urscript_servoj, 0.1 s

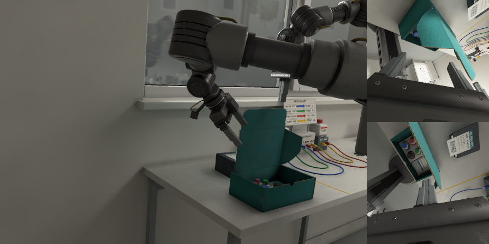R joints 130 1 -116 93 -57 40 -67, 490 -4 1140, -3 6 -100, 96 -28 -5, 0. L joints 104 52 -109 106 -51 41 3, 467 217 1040, -24 -65 -73, 52 -71 46, 94. Torso joints 756. Base. Camera -233 972 1248, 79 -59 -18, -59 -80 7
servoj([2.2683, 0.0106, -2.0199, 1.6318, -1.0000, 0.6968, -1.1737]) # right
rq_move(255) # right
servoj([1.8190, 0.9040, -1.9057, 1.8441, -0.8821, 0.7156, 0.0510]) # left
rq_move(38) # left
set_torso([0.756])
set_base([0.000, 0.000, 0.0000])

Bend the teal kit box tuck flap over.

servoj([2.2854, -0.1143, -2.1014, 1.4663, -0.9940, 0.8218, -1.4318]) # right
servoj([1.6687, 0.9796, -1.8529, 1.7561, -0.7285, 0.8591, 0.0830]) # left
set_base([0.000, 0.000, 0.0006])
